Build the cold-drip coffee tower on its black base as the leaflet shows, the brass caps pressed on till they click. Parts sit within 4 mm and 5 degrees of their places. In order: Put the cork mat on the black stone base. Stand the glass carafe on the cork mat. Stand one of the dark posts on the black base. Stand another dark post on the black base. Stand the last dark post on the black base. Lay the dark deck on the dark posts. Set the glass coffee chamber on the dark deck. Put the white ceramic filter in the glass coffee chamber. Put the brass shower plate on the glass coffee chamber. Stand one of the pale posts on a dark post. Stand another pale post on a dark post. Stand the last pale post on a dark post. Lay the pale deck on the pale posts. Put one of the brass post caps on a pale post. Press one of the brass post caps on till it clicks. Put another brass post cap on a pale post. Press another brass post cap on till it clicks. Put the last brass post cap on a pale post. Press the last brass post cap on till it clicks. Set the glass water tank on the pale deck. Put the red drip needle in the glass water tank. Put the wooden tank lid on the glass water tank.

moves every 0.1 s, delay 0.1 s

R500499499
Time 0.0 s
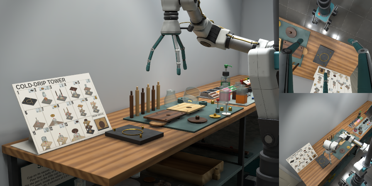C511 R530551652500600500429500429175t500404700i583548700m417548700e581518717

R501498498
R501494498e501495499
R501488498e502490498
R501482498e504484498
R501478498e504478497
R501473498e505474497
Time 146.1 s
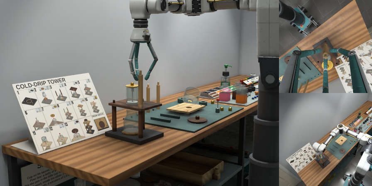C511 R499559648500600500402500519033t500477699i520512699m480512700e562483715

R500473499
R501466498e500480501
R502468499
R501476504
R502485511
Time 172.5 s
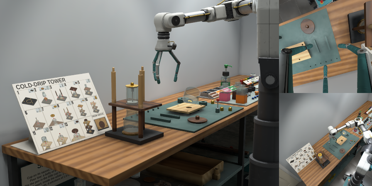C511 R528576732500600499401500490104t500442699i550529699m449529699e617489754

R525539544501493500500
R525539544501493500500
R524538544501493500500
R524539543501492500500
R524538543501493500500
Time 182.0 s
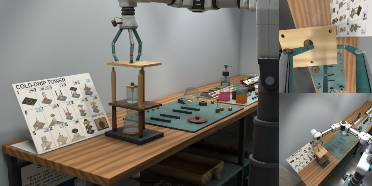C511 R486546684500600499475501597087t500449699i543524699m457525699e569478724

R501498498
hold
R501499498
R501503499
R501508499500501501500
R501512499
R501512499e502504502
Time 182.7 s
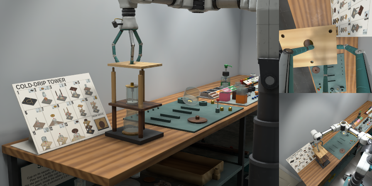C511 R486548684500600499476501597087t500449699i543524699m457525699e569479724

R501512499
R500510499
R501507498
hold
hold
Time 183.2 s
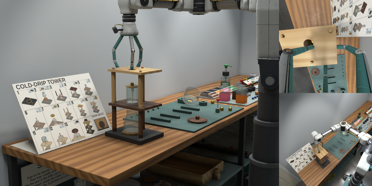C511 R486554684499600499476501597087t500449699i543524699m457525699e569481725

hold
R500499498501500500500t500513499i484489498m515489498
Rt500501500i500500501m500500501
Rt500499500i501500500m499500500
R501499499t500499500i501501500m499501500
Rt500498500i501500500m499500500
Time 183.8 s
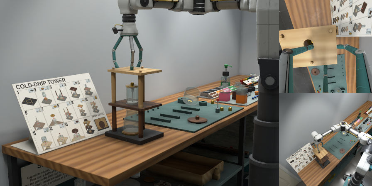C511 R486554684499600500476500597091t500447699i545525700m456526700e569481724

Rt500498500i502501500m498501500
Rt500493500i506503500m494503500
hold
Rt500497501
Ri501501500
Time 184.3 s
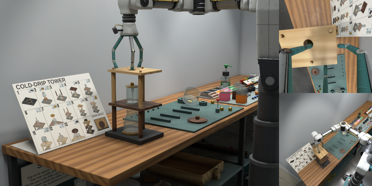C511 R486554684499600500476500597103t500440699i550528700m450529699e569481725

R501494498t500501500
R501486498
R500478498
R500476499
R501481498
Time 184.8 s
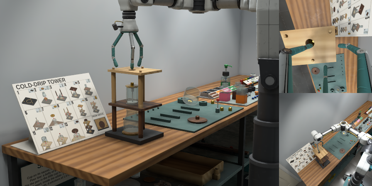C511 R486549684499600500476500597104t500441699i551529700m449529699e569480725

R501489498
hold
hold
hold
R512498507500499500500t500506500i495498500m505497500
R523497516500497500500t500512500i490495500m510494500
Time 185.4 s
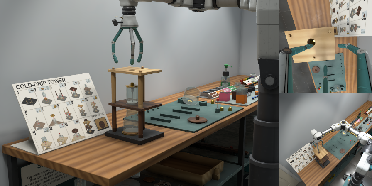C511 R486545684499600500476500597104t500441699i551529700m449529699e569478724

R533497524500496500500t500512500i490494500m511494500
R535498525500496500500t500512500i490494500m510494500e533500530
R530500521500497500500t500512500i490494500m510494500e527500524
R525501517500497500500t500512500i489494500m510494500e523501519
R526507518500497499500t500512500i489494500m510494500e525504519
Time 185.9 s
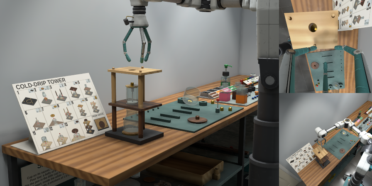C511 R498545693499600500472500596070t500459699i536521700m464521699e581478736

R532513522500496499500t500512500i489494500m510494500
R539520528500496499500t500501500i498499500m502499500
R544525532500495500500t500507498i490494497m510494497
R547527534500495500500t500502500i498498500m502499500
R547528534500494500500t500504501i497498501m503498501
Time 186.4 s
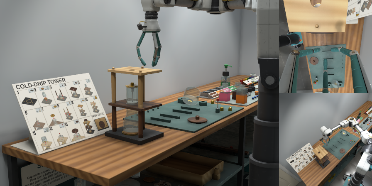C511 R513552704499600500466500594042t500472699i524514699m476514699e596481746

R547528534500494499500t500503500i495497500m504498500e553508520
R547528534500494499500t500514496i481489494m518490494
R547527534500495499500t500500501i501501500m500501500
R547527533501495500500t500495502m494504502
R547528533501495500500
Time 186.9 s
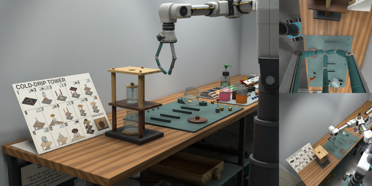C511 R534565721499600499457500591013t500484697i510505696m490506696e620486755

R546528534500494500500t500498500
R546528534500494499500
R547528534500494499500
R547527534501495500500
R547527534501495500500
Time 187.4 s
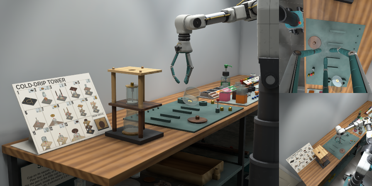C511 R555578737500600499450501586034t500477700i520512699m480512699e643489757

R547527534500495500500
R547528534500494500500
R546528534500494500500
R546527534501495500500
R546527534501495500500
